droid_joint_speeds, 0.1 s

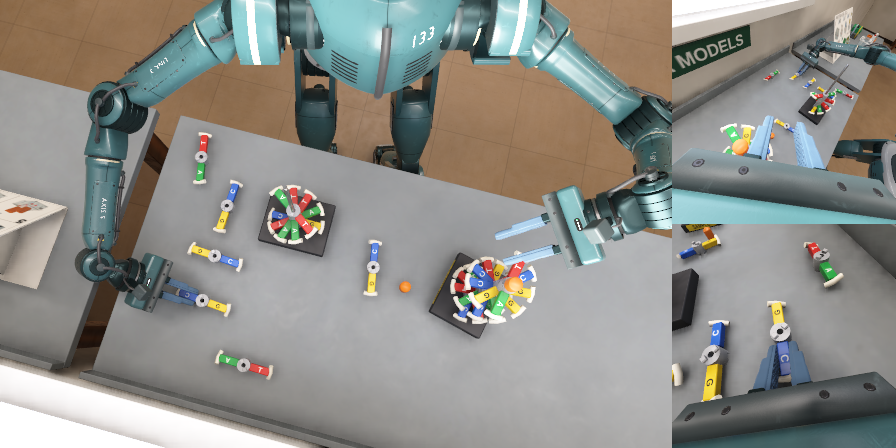R joints 48 61 -56 59 -55 71 -91, 519 -395 18, 25 70 -67, 94 -33 0, 15. L joints 69 55 -32 102 -67 84 -27, 464 186 359, 21 -79 -58, -97 -26 0, 30. Torso joints 340. Base. Camera 584 -87 1110, -20 1 -98, 0 100 1

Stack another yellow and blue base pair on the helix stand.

[0.09, 0.13, 0.02, 0.21, -0.02, 0.04, 0.19, 1.00, -0.01, 0.01, 0.00, 0.01, 0.00, 0.00, 0.00, 0.73, 0.001, 0.000, 0.000, 0.00]
